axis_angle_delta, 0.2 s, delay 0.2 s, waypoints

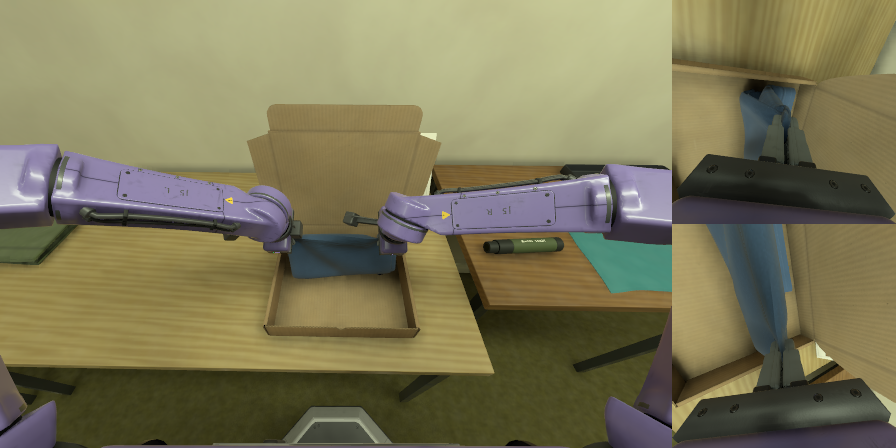R 505 -115 167, 47 -1 -88, 88 -1 47, 7. L 509 116 168, 47 -1 -88, 88 -1 47, 9. Base. Head 0 48. Camera 129 0 643, 67 0 -74, 0 -100 0

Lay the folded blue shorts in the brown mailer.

right position: -2.7 -0.1 -2.1; rotation: -0.82 -0.49 0.31 0.6; gripper: 0.4
left position: -2.6 0.0 -2.1; rotation: 0.23 -0.96 -0.14 0.1; gripper: 0.5
base: 0.0 0.0 0.0
